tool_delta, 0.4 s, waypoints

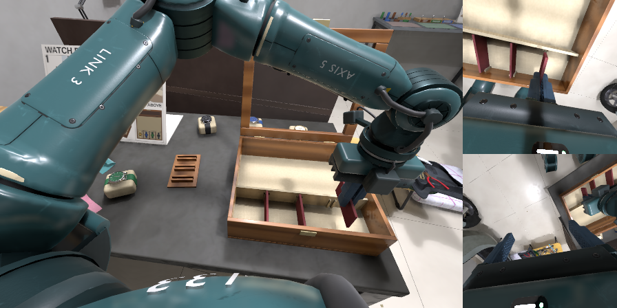R 411 73 118, 0 100 0, -91 0 43, 110. L 225 322 217, 0 100 0, 99 0 -15, 4. Base. Head 25 43. Camera 438, 0 68 73, 100 0 0

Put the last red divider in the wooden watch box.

R500500500 L498505522500500497496 B500500500
